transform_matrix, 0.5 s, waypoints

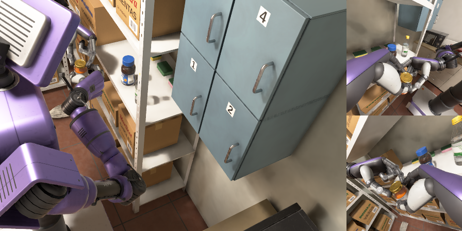R 408 471 73, -7 93 -37, 100 7 0, 63, tips 26 36 217, 41 125 219, 11 126 219, -18 75 98, -39 73 89. L 409 485 130, -36 -59 -72, -86 52 1, 29, tips 27 -44 218, 26 -124 219, 11 -75 115, -17 -71 102, -38 -72 92. Camera 72 -918 1320, 39 55 -74, 88 -47 11
right matrix: -0.029 0.997 -0.066 0.408 0.372 0.072 0.925 0.471 0.928 0.002 -0.373 0.073; gripper: 0.063; thumb: 0.026 0.036 0.217; index: 0.041 0.125 0.219; middle: 0.011 0.126 0.219; ring: -0.018 0.075 0.098; little: -0.039 0.073 0.089
left matrix: -0.367 -0.857 -0.362 0.409 -0.621 0.516 -0.590 0.485 0.692 0.008 -0.722 0.130; gripper: 0.029; thumb: 0.027 -0.044 0.218; index: 0.026 -0.124 0.219; middle: 0.011 -0.075 0.115; ring: -0.017 -0.071 0.102; little: -0.038 -0.072 0.092

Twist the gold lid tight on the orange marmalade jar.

right matrix: -0.092 0.969 -0.228 0.409 0.369 0.246 0.896 0.470 0.925 -0.002 -0.380 0.075; gripper: 0.048; thumb: 0.030 0.066 0.211; index: 0.040 0.111 0.216; middle: 0.010 0.112 0.215; ring: -0.018 0.076 0.097; little: -0.038 0.073 0.089
left matrix: -0.493 -0.733 -0.469 0.411 -0.528 0.681 -0.508 0.484 0.692 -0.003 -0.722 0.130; gripper: 0.015; thumb: 0.027 -0.075 0.210; index: 0.030 -0.096 0.212; middle: 0.011 -0.078 0.110; ring: -0.018 -0.075 0.098; little: -0.038 -0.073 0.089
